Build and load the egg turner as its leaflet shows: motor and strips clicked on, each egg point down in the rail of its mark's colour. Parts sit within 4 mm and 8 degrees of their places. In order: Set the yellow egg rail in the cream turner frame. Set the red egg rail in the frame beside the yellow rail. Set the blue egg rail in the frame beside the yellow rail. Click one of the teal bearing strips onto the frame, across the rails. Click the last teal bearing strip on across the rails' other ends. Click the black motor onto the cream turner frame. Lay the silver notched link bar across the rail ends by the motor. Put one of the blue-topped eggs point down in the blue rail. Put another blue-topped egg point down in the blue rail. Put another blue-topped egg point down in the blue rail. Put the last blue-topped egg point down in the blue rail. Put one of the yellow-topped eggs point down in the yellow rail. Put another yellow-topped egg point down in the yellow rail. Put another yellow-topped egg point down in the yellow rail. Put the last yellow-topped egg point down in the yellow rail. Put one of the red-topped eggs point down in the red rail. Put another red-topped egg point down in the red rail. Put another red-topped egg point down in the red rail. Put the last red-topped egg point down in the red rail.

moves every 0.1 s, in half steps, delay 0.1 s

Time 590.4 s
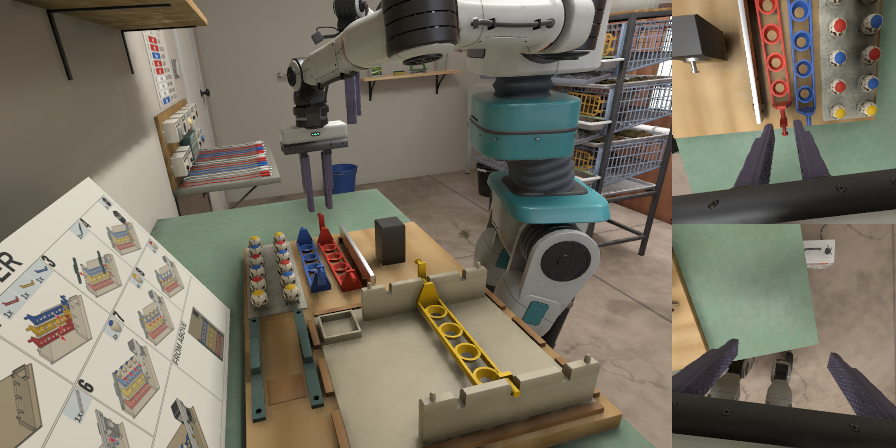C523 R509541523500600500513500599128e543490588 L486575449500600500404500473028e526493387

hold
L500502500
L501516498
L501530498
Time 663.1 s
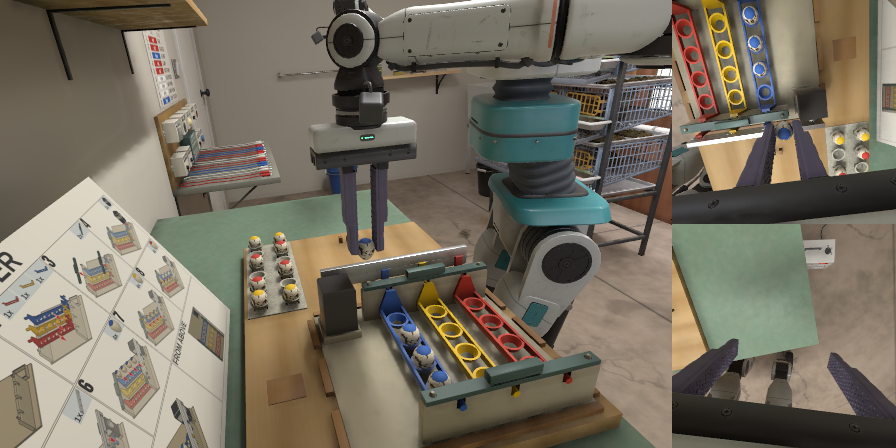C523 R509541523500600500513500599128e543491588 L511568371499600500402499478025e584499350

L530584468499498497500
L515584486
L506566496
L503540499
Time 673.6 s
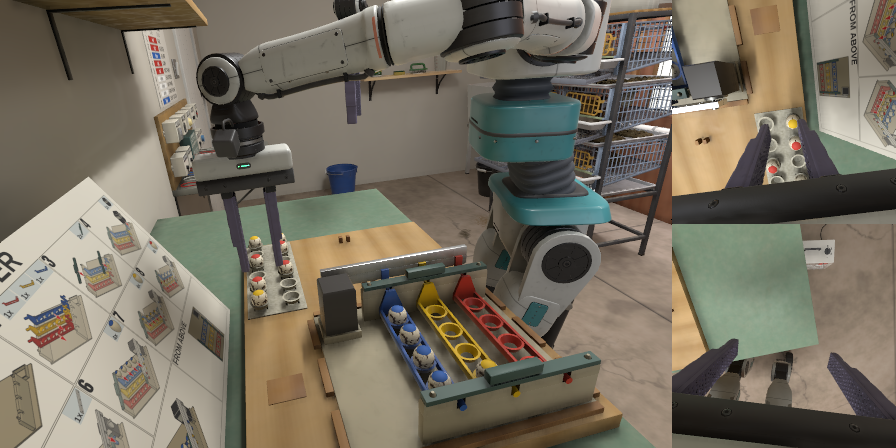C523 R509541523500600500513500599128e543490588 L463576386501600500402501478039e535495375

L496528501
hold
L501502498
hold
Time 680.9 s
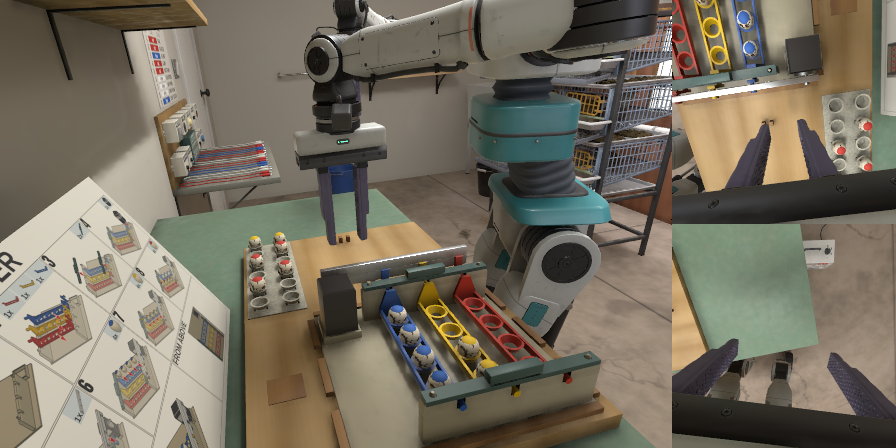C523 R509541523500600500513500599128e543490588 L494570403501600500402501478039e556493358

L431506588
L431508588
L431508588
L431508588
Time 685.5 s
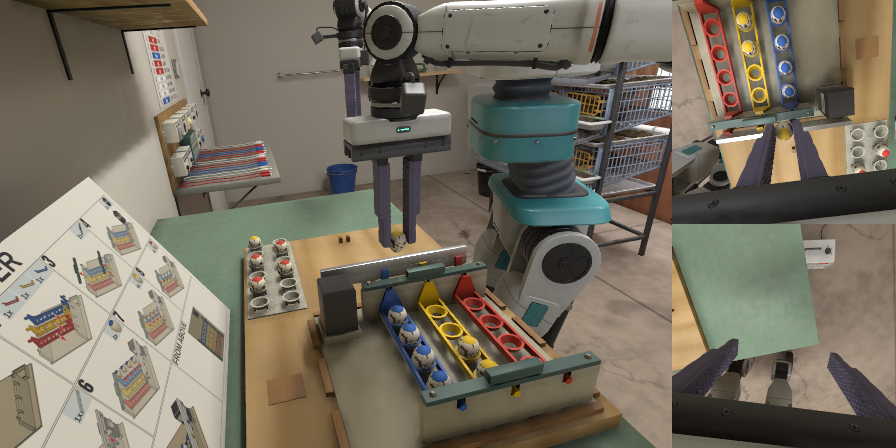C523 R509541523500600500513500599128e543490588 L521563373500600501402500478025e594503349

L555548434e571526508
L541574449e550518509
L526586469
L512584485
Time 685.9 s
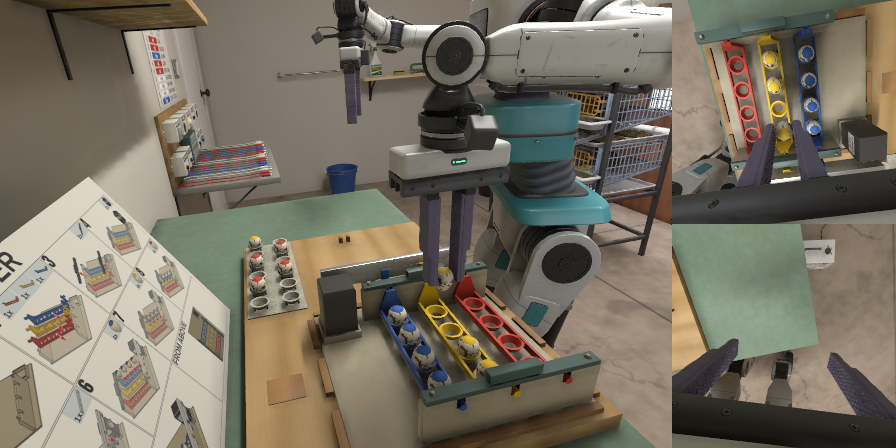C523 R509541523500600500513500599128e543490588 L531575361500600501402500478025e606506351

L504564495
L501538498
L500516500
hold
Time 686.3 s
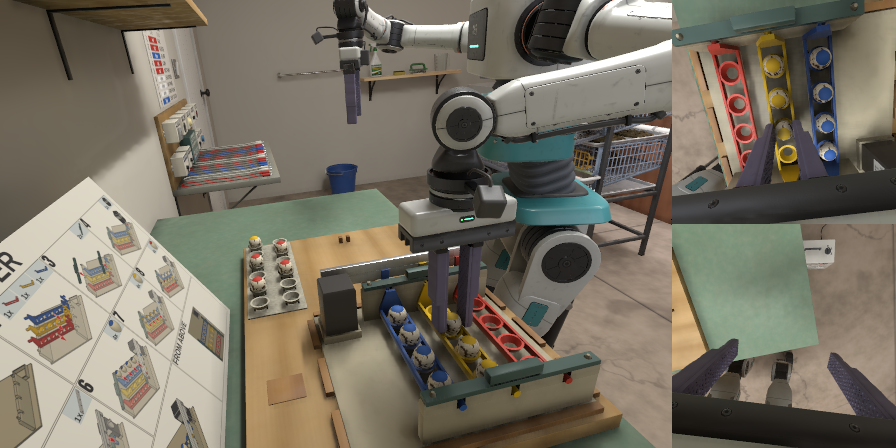C523 R509541523500600500513500599128e543490588 L532587359501600500402501478025e605505351

hold
hold
L500500500500500500510
hold
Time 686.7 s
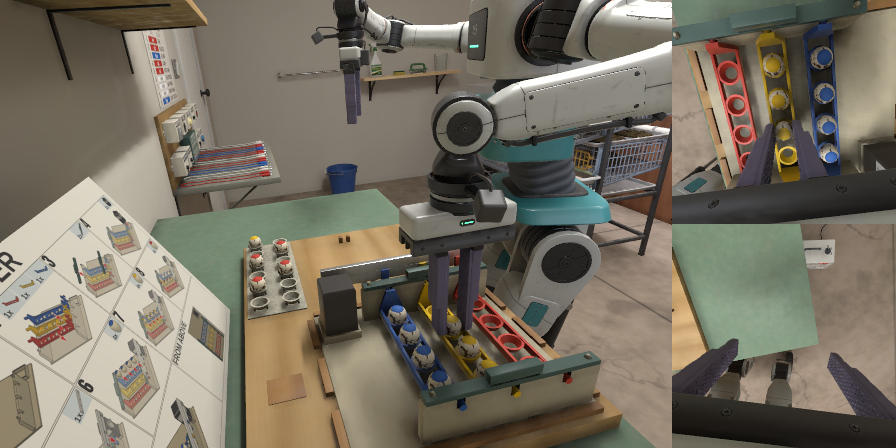C523 R509541523500600500513500599128e543490588 L532587359500600500402500478025e605505351

hold
hold
hold
hold
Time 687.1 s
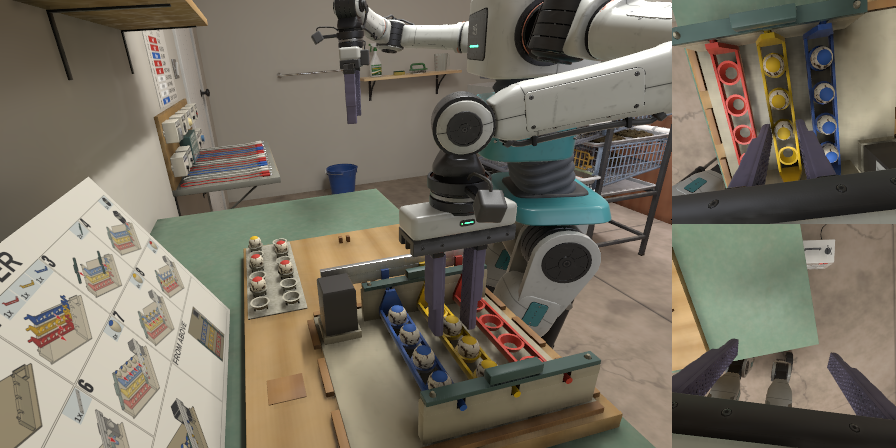C523 R509541523500600500513500599128e543490588 L532587359500600500402500478035e605505351

hold
hold
L500476500e506508502
L497450503e506510502
L487426512
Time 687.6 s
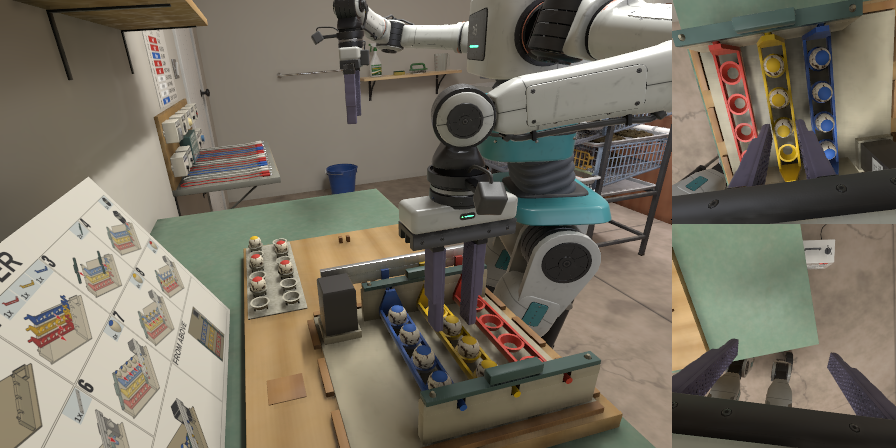C523 R509541523500600500513500599128e543490588 L532582360500600500402500478035e606507351

L474416525500500500504
L452430545
L436454562
L425480573
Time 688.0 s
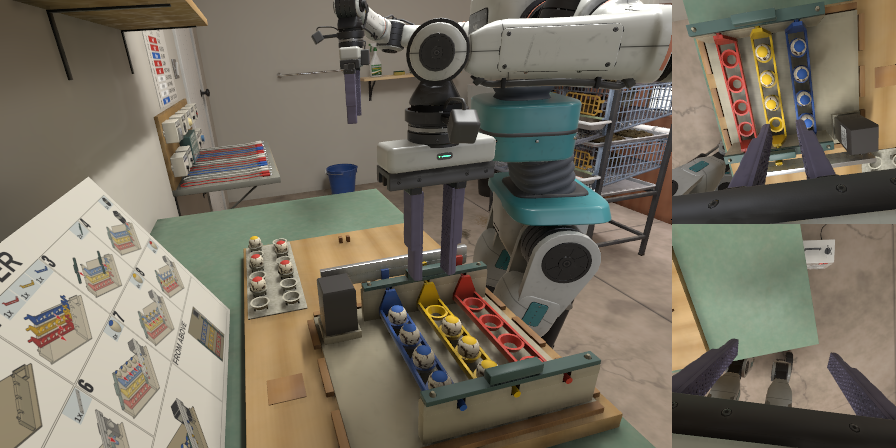C523 R509541523500600500513500599128e543490588 L523567369500600500402500478035e595503350

L422500577
L422510577
L423512575
L421512574
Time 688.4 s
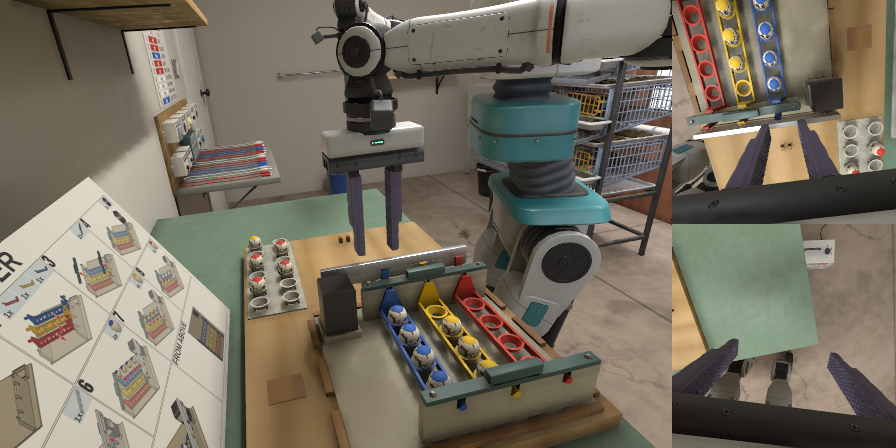C523 R509541523500600500513500599128e543490588 L503568388501600500402501478039e572496352

L422512577e402470538
L422512577e404474545
L421510574e407482552
L423514575
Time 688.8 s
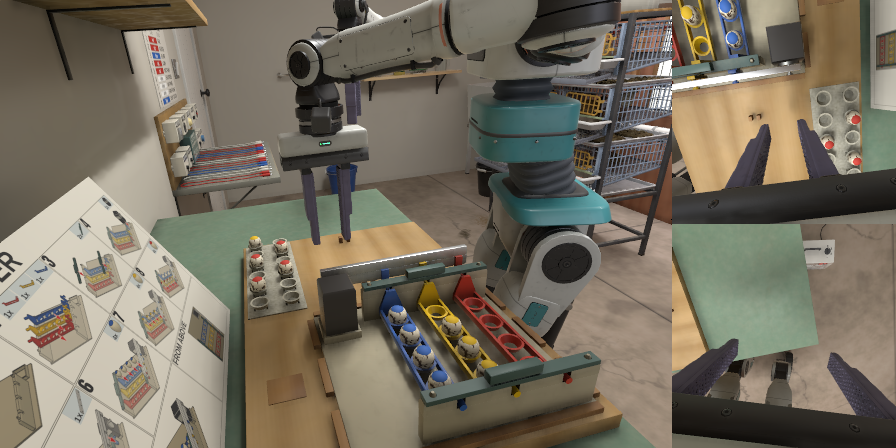C523 R509541523500600500513500599128e543490588 L486571404501600500402501478039e550491362

L422512577
L420512576
L421512574
L421512574
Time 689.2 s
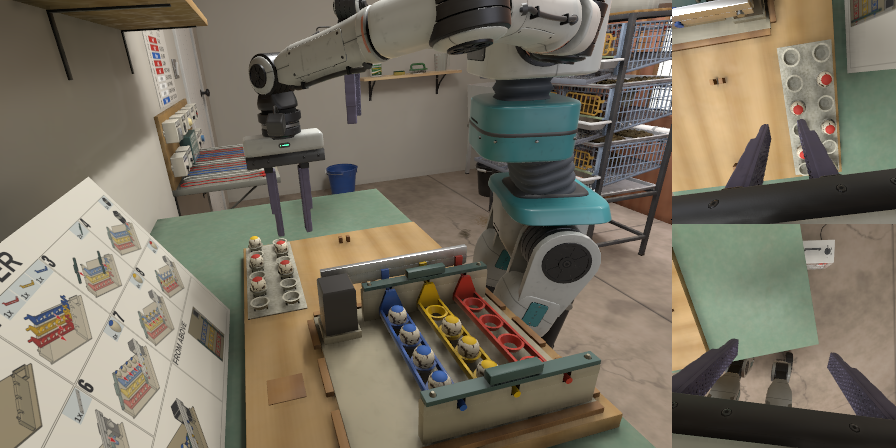C523 R509541523500600500513500599128e543490588 L471574419501600500402501478039e532491378

L423514575
L423516575
L427520568
L444524550
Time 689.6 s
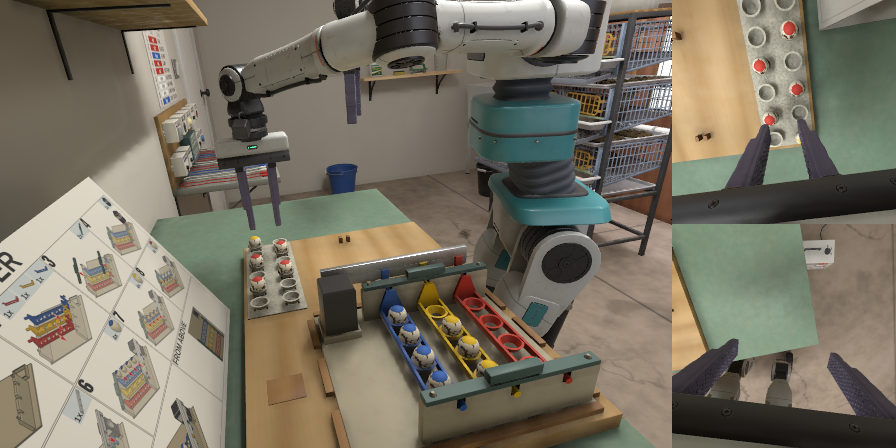C523 R509541523500600500513500599128e543490588 L455577436501600500402501478039e519496400

L463524532
L481516512
hold
hold
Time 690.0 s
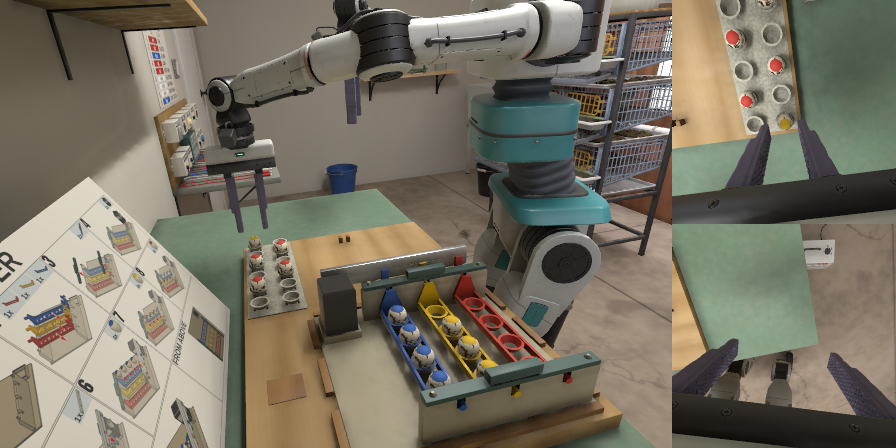C523 R509541523500600500513500599128e543490588 L450581440501600500402501478039e517499409

hold
hold
hold
L500518500
L500536500
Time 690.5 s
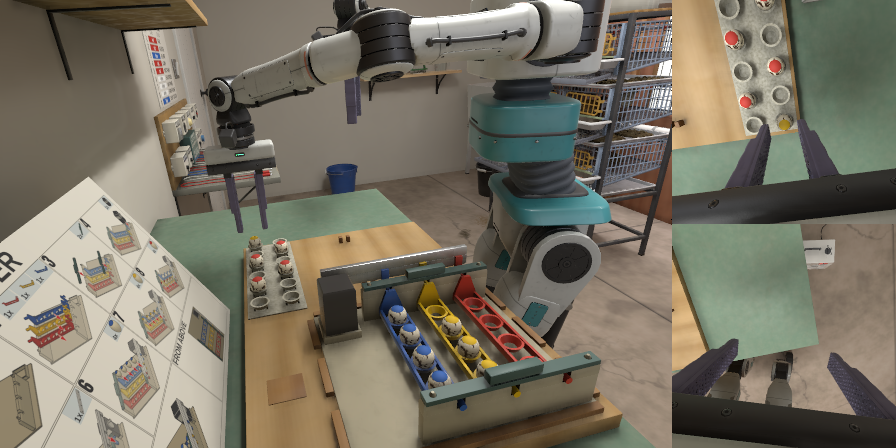C523 R509541523500600500513500599128e543490588 L450581440500600500402500478039e517500409

L500542500
L501536498
L500520500
hold
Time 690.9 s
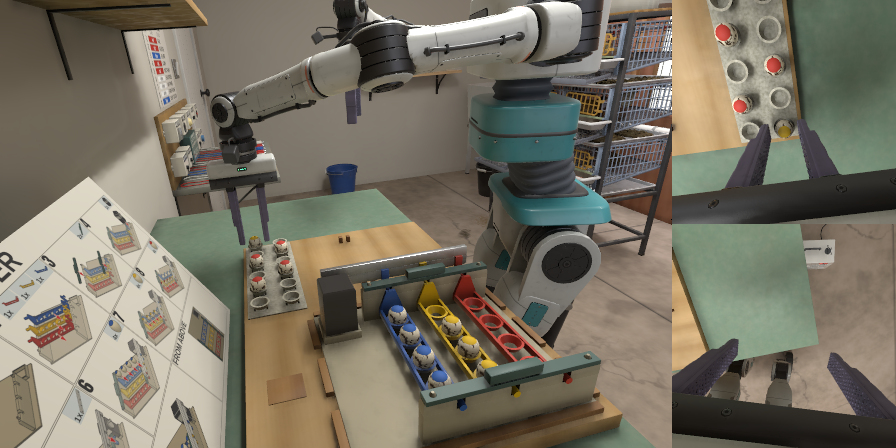C523 R509541523500600500513500599128e543490588 L450589440500600500402500478039e517504410

hold
L500500500500500500483
hold
hold
hold
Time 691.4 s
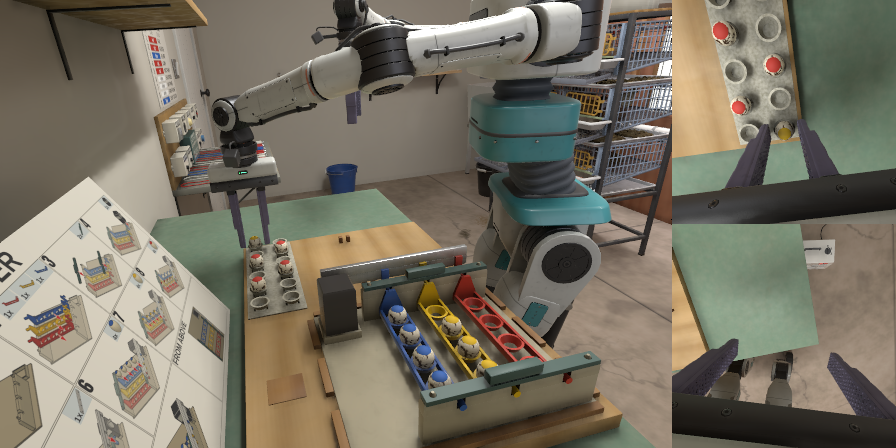C523 R509541523500600500513500599128e543490588 L450589440500600500402500478025e517504410

hold
hold
L503478497
L512454489
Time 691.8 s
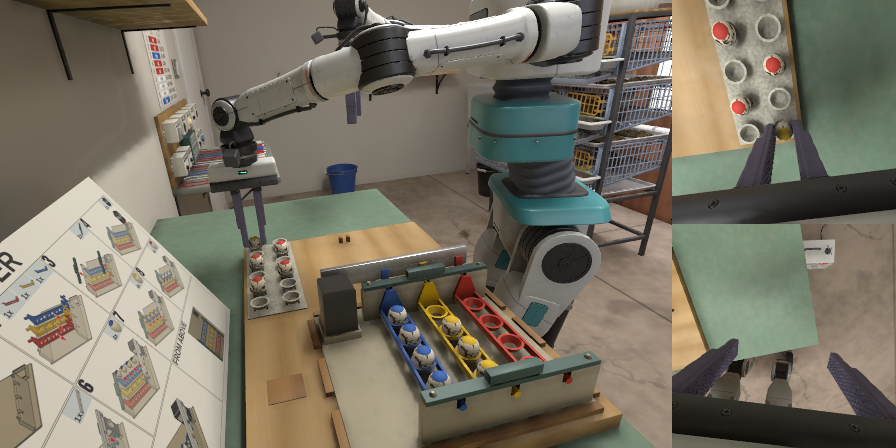C523 R509541523500600500513500599128e543490588 L451586439500600500402500478025e517503409

L535444468e518452430
L559448447
L574458435
L581470431
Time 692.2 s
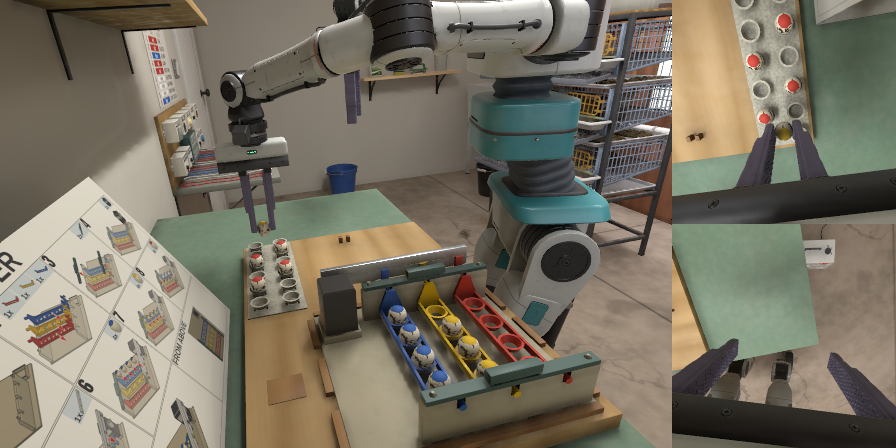C523 R509541523500600500513500599128e543490588 L462577430499600500402499478025e524493390

L585478428
L585482428
L585482428
L585482428
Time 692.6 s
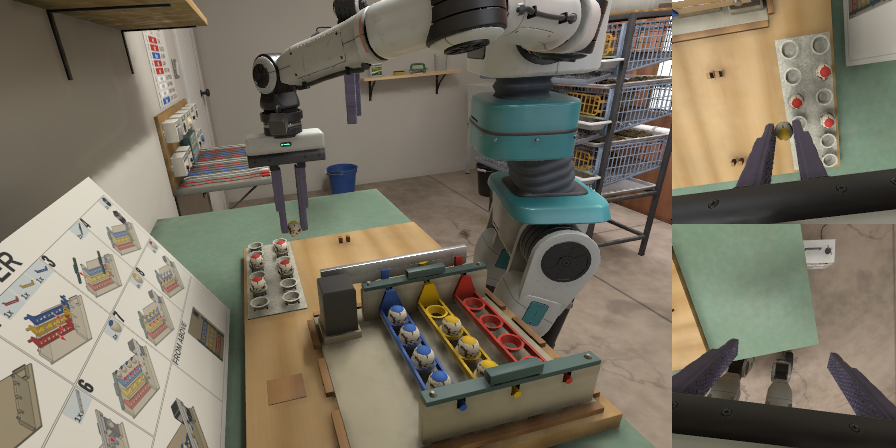C523 R509541523500600500513500599128e543490588 L480572414499600500402499478025e540491370

L583482425
L583482425
L583482427
L585482428
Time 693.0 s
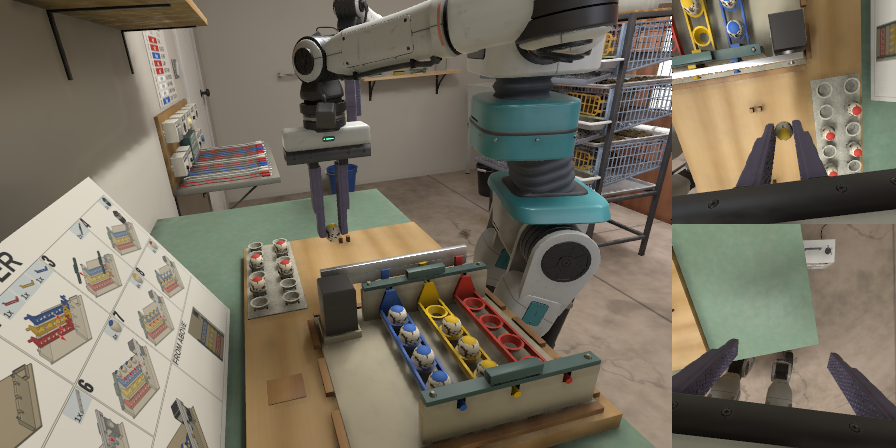C523 R509541523500600500513500599128e543490588 L498568398499600500402499478025e560493356

L585482426
L583482425
L583490427e607540485
L583506427e604546492
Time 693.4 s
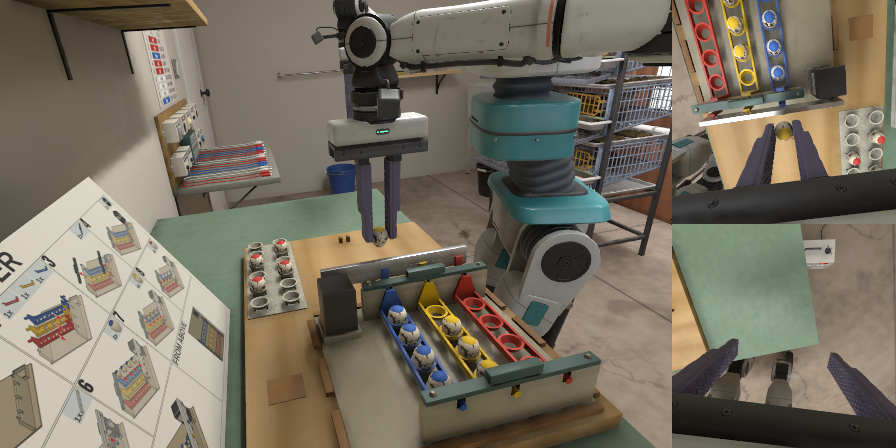C523 R509541523500600500513500599128e543490588 L516565382499600500402499478025e584499350

L574536435e596538500
L561562447e576526506
L540582465
L519588481
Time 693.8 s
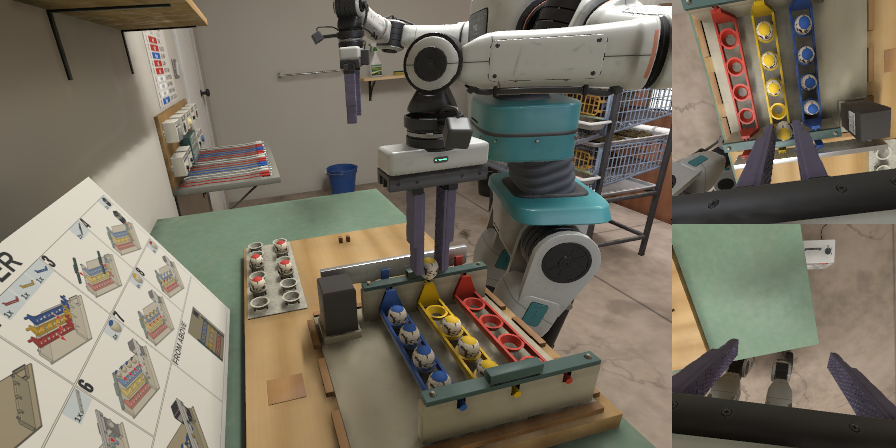C523 R509541523500600500513500599128e543490588 L529579371500600500402500478025e601506350

L507568492
L503540499
L500518500
hold
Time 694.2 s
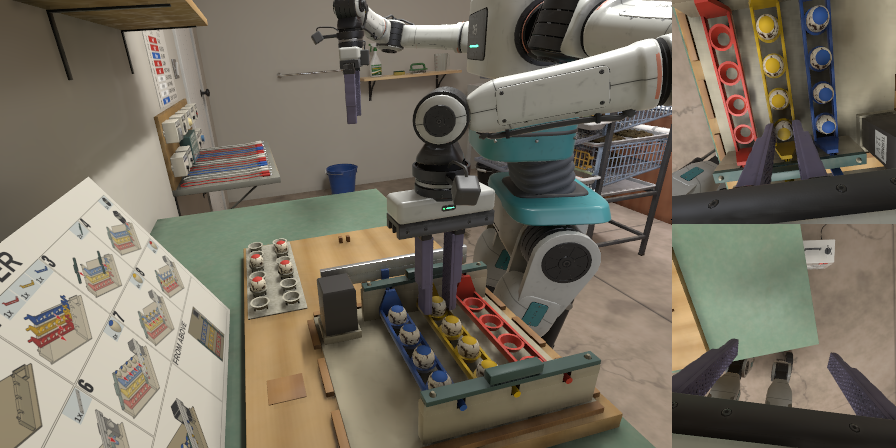C523 R509541523500600500513500599128e543490588 L530587370500600500402500478025e601505350

hold
hold
L500500500500500500510
hold
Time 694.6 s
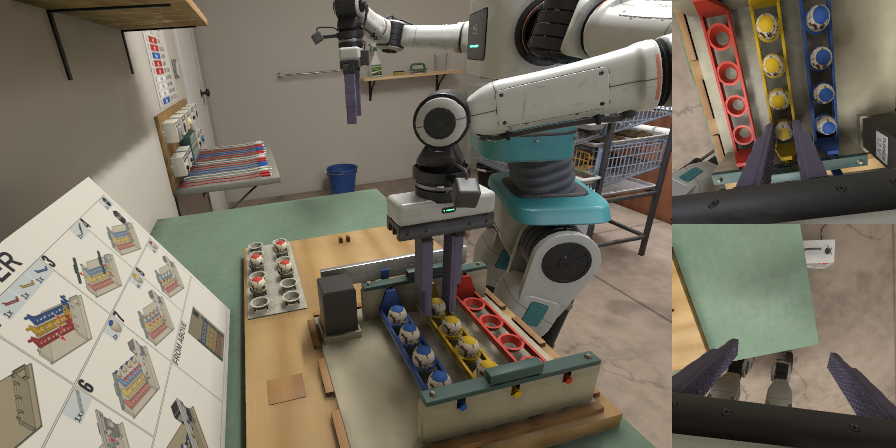C523 R509541523500600500513500599128e543490588 L530587370500600500402500478025e601505350

hold
hold
hold
hold
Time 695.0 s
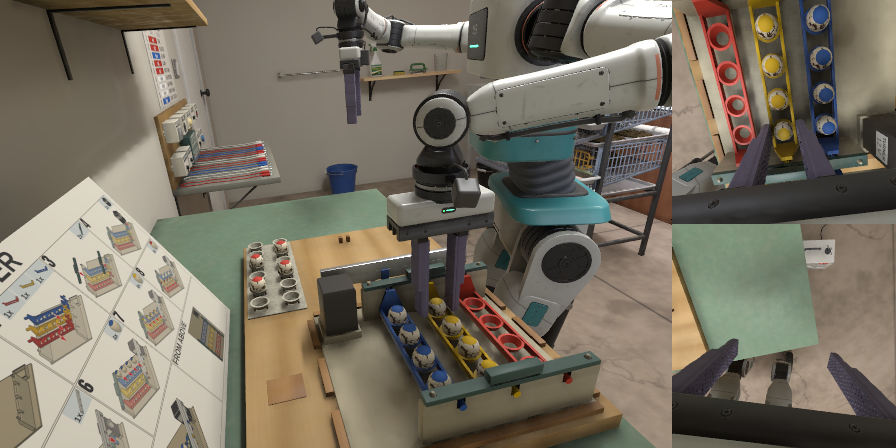C523 R509541523500600500513500599128e543490588 L530587370500600500402500478035e601505350

hold
hold
hold
L500478500
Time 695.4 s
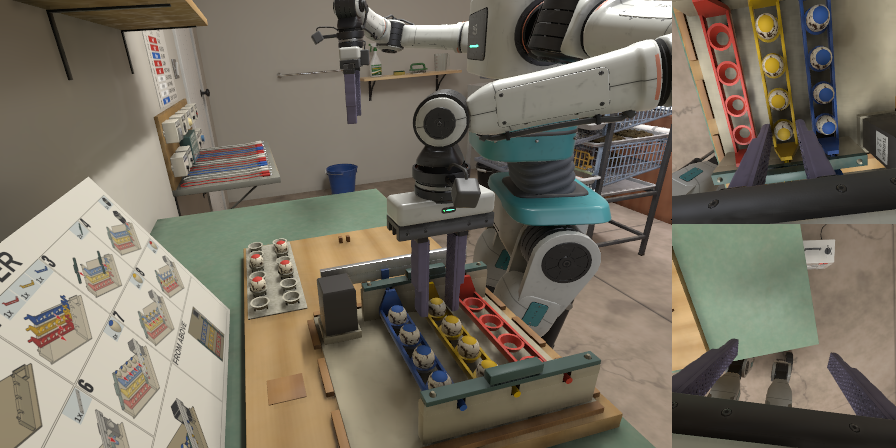C523 R509541523500600500513500599128e543490588 L530587370500600500402500478035e601505350

L497452503e504506501
L478430509e484502498
L457422514500500500504e457494496
L432436525
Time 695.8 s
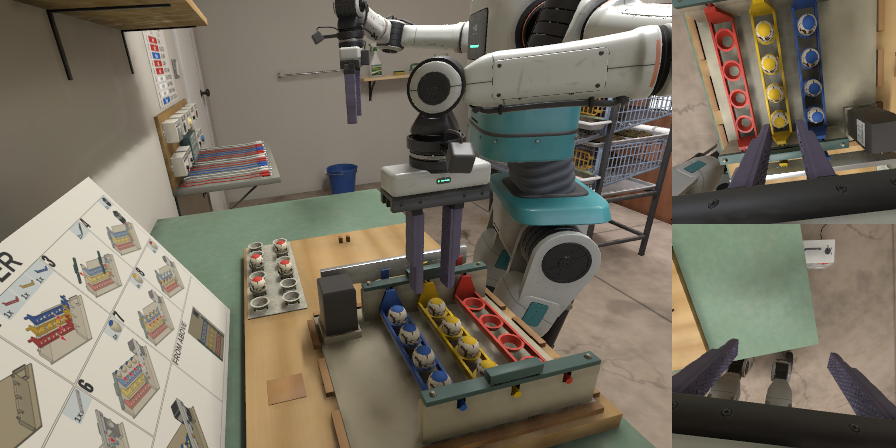C523 R509541523500600500513500599128e543490588 L525574372500600500402500478035e597505350

L412460533
L402482538
L399494539
L399498539
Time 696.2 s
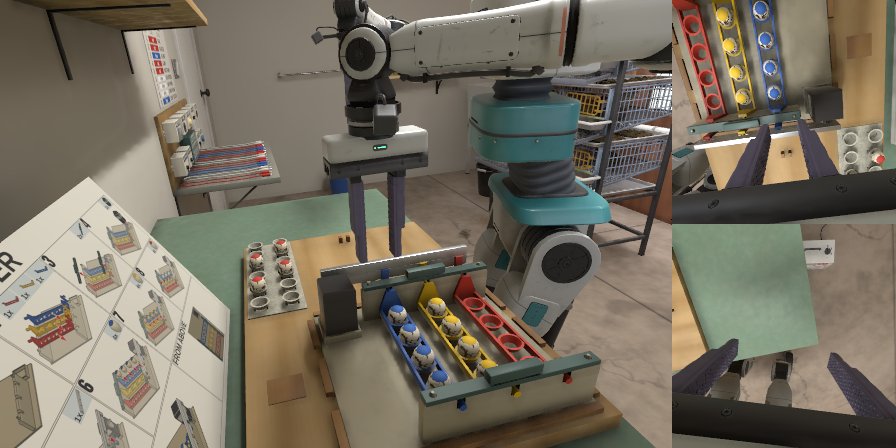C523 R509541523500600500513500599128e543490588 L505568380501600500402501478039e574496352

L400500537
L398502536e402468544
L398502538
L396504536
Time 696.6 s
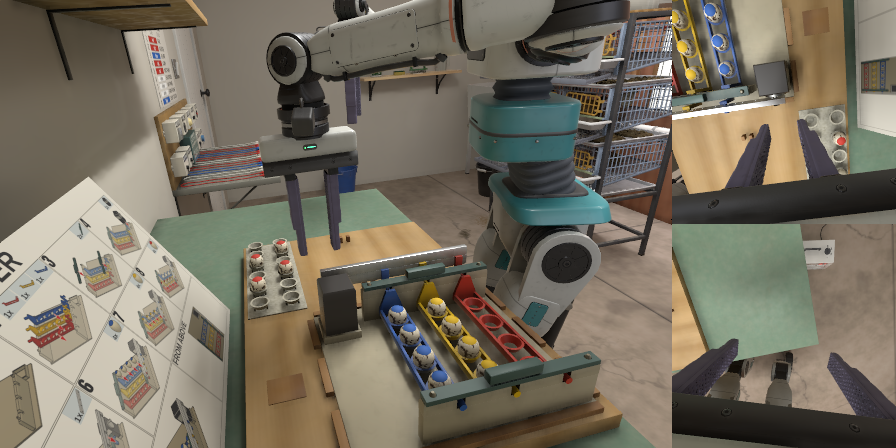C523 R509541523500600500513500599128e543490588 L480568389501600500402501478039e551490361

L401514535
L408532533
L420548529
L450554516
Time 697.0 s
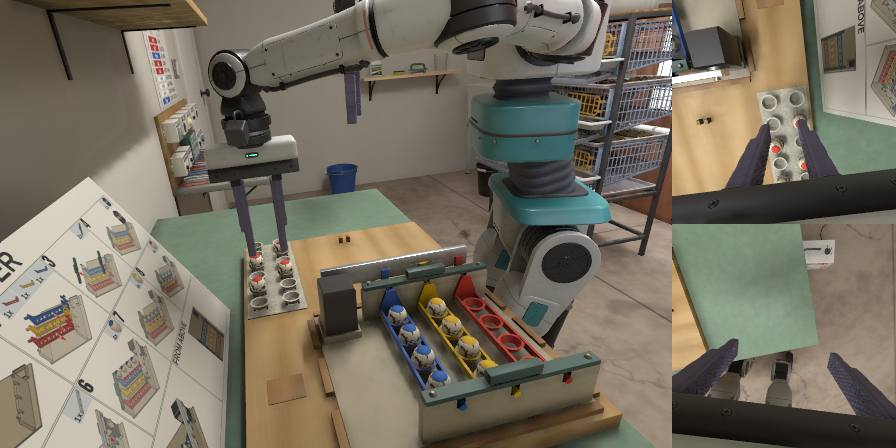C523 R509541523500600500513500599128e543490588 L461576397501600501402501478039e533492377

L477548505
L492528497
hold
hold
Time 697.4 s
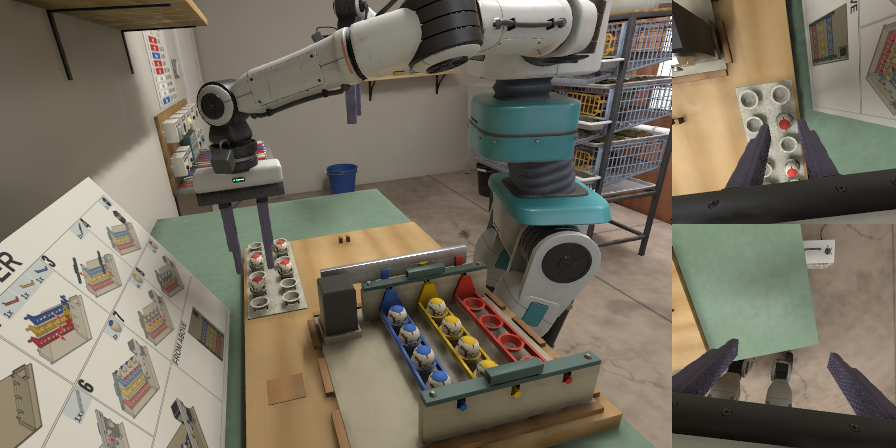C523 R509541523500600500513500599128e543490588 L460581397500600500402501478039e531495380

hold
L501518498
L500536500
L500540500
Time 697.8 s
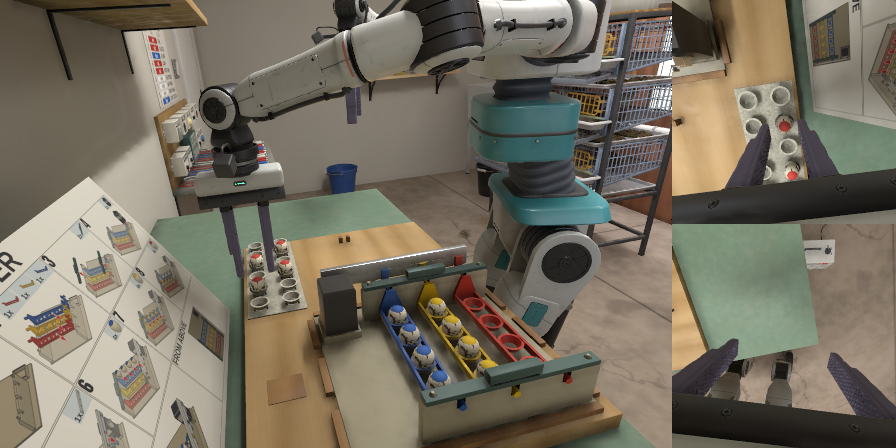C523 R509541523500600500513500599128e543490588 L460585397500600500402500478039e530497380

L500534500
L500520500
hold
L500500500
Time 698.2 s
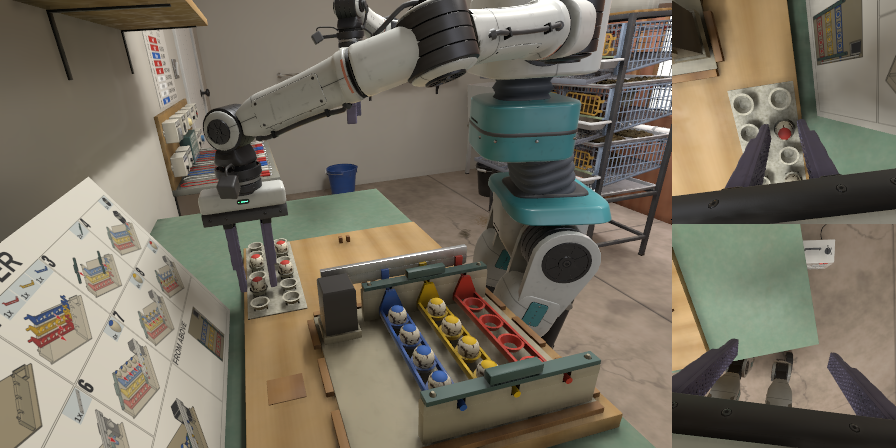C523 R509541523500600500513500599128e543490588 L460589397500600500402500478039e530499381

L500500500500500500483
hold
hold
hold
hold
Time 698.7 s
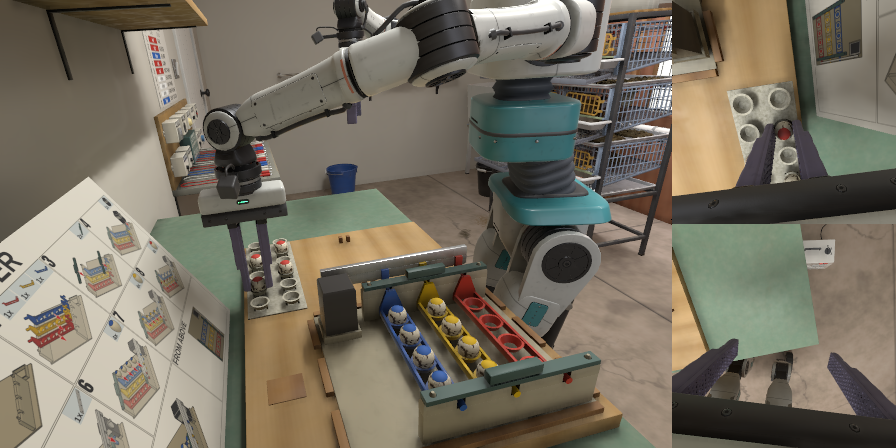C523 R509541523500600500513500599128e543490588 L460589397500600500402500478025e530499381

hold
L502478501
L503452499
L506424494
L516406491e524456474
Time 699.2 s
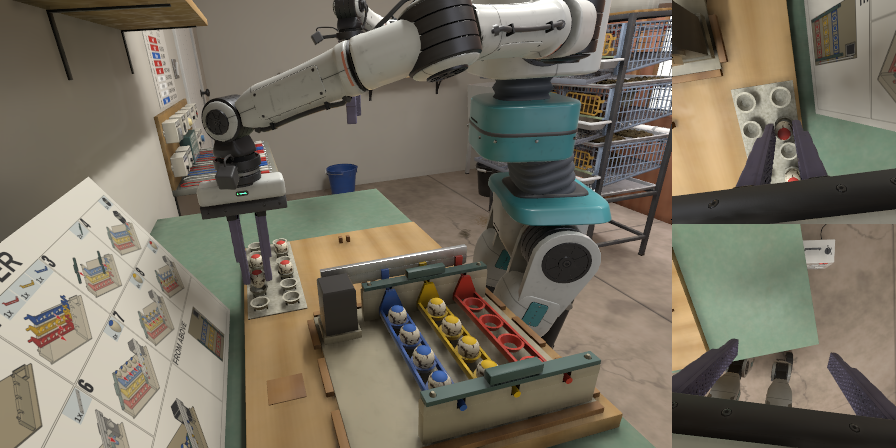C523 R509541523500600500513500599128e543490588 L460582397500600500402500478025e532495378

L534406480e539454461
L554420468e554466449
L573450456e570482440
L586476450
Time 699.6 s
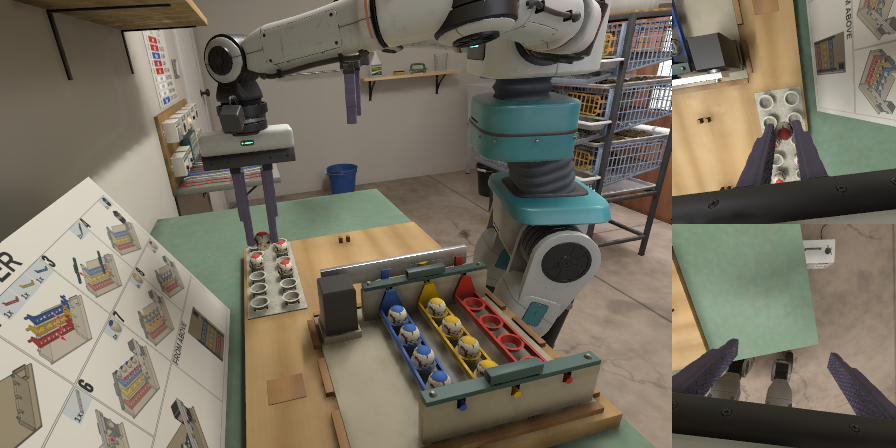C523 R509541523500600500513500599128e543490588 L471563390499600500402499478025e543488367

L591498445
L591510445
L591516445
L591514445
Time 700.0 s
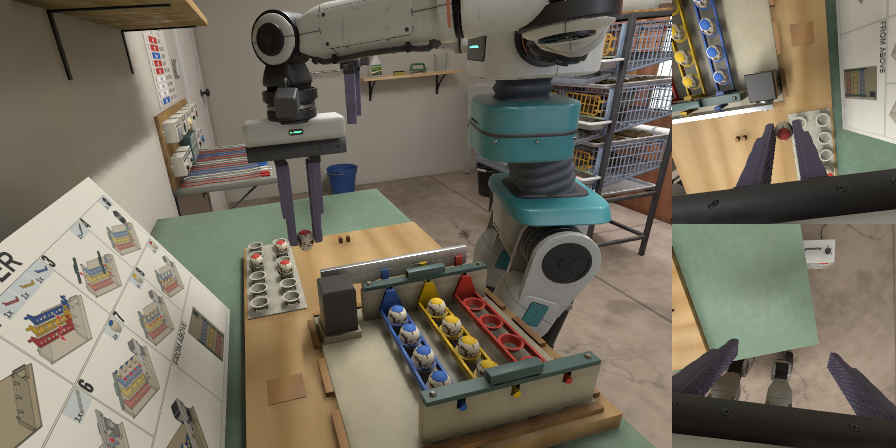C523 R509541523500600500513500599128e543490588 L489563379499600500402499478025e563492355

L591514445
L591514445
L591516445
L591516445
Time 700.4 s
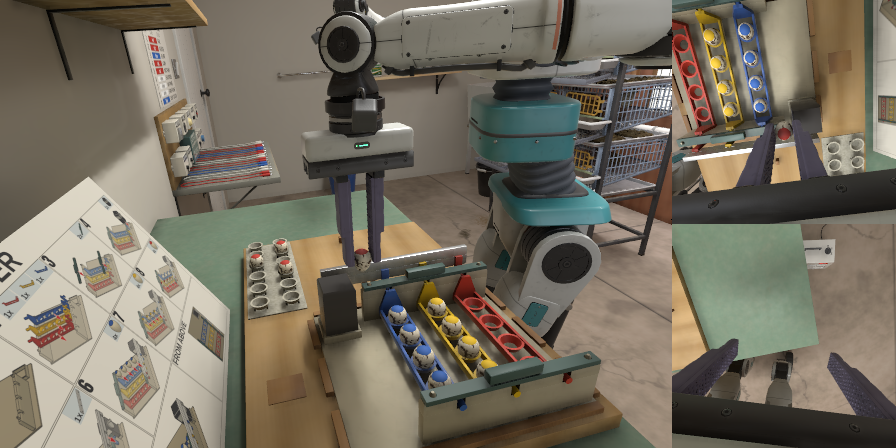C523 R509541523500600500513500599128e543490588 L509566367499600500402499478025e585501350

L591514445e597540502
L591514445e594542510
L591516447e590536517
L591518447e586528522
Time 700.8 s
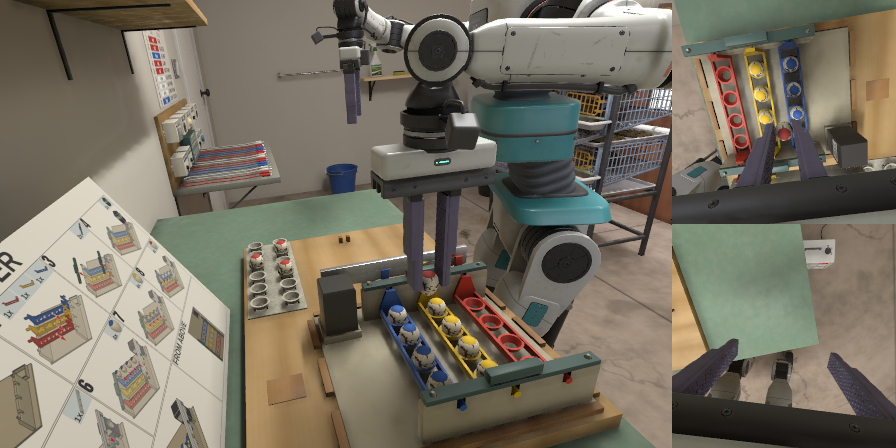C523 R509541523500600500513500599128e543490588 L529570355499600500402500478025e607509352

L588526448e580524526
L583538451
L565554459
L546564472e536512519
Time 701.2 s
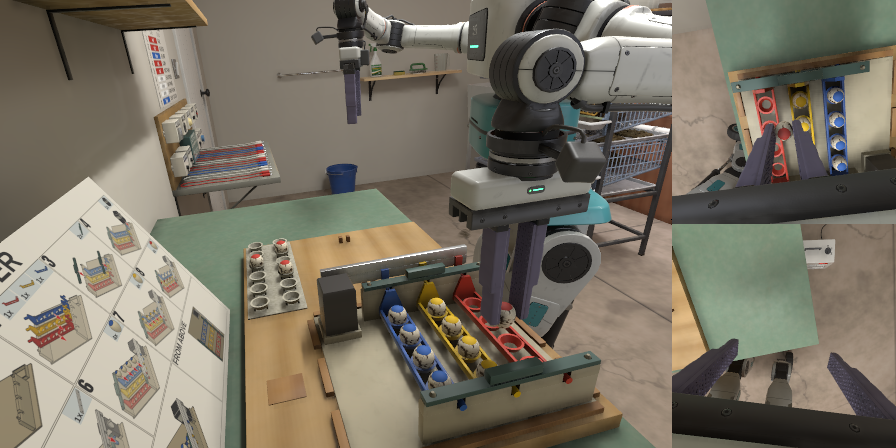C523 R509541523500600500513500599128e543490588 L549578343500600501402500478025e623513357

L522554486
L506536496
L500518500
hold
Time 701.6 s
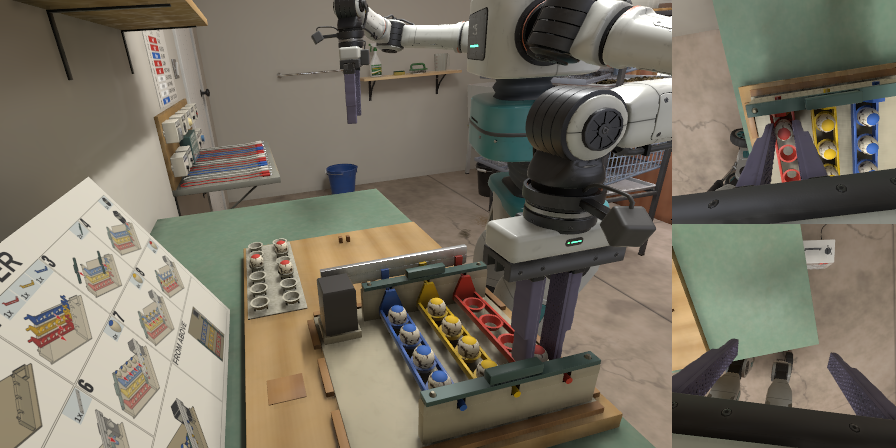C523 R509541523500600500513500599128e543490588 L552587341500600500402500478025e625514359

hold
L500500500
L500500500500500500510
hold
hold
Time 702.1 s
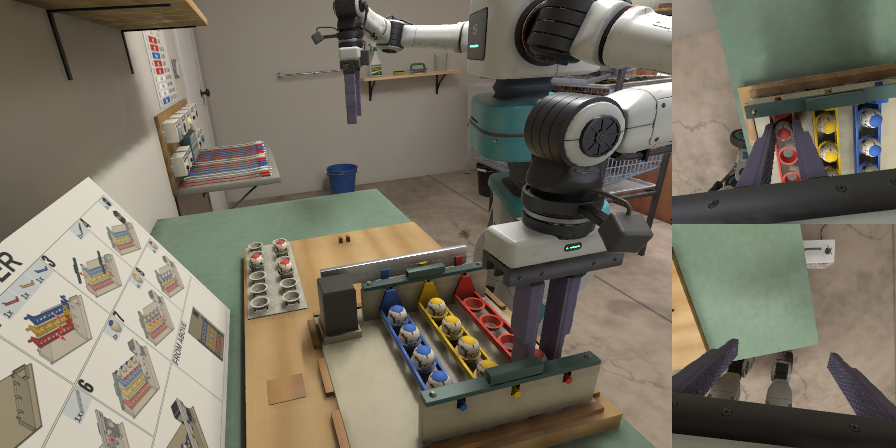C523 R509541523500600500513500599128e543490588 L552587341500600500402500478025e625514358

hold
hold
hold
L500478500
L497454503
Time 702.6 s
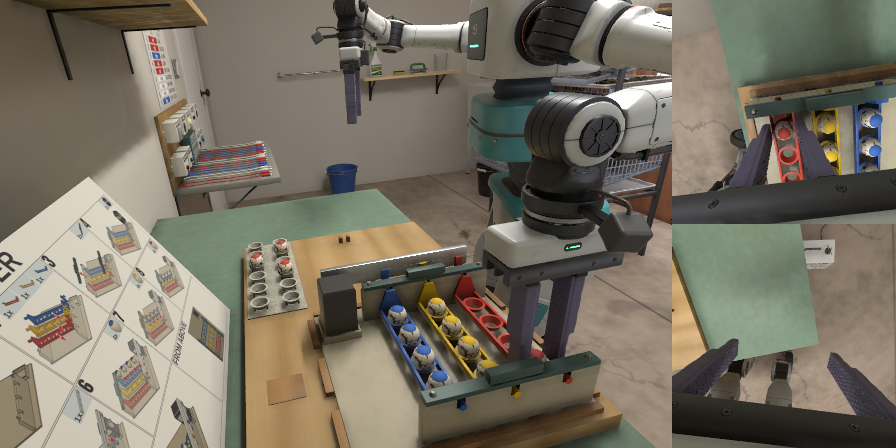C523 R509541523500600500513500599128e543490588 L552585341500600500402500478035e625514358

L482434515e486496493
L464426530500500500504e471496486
L444440546e451486476
L431462558e435484473
